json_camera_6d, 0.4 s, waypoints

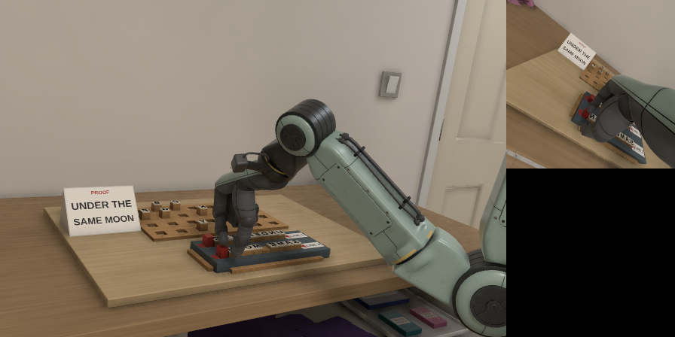R -39 125 927, -16 96 24, -52 -29 80, 14, tips 20 32 149, 21 77 148, 8 52 89, -13 49 79. Camera 398, 12 -97 -22
{"arm": {"position": [-0.039, 0.125, 0.927], "rotation": [-0.840, 0.001, -0.542, -0.519, -0.288, 0.805], "gripper": 0.014, "thumb": [0.020, 0.032, 0.149], "index": [0.021, 0.077, 0.148], "middle": [0.008, 0.052, 0.089], "ring": [-0.013, 0.049, 0.079]}}

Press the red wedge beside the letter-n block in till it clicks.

{"arm": {"position": [-0.041, 0.153, 0.929], "rotation": [-0.840, 0.019, -0.542, -0.529, -0.245, 0.812], "gripper": 0.017, "thumb": [0.020, 0.031, 0.148], "index": [0.020, 0.084, 0.151], "middle": [0.008, 0.052, 0.089], "ring": [-0.013, 0.049, 0.079]}}
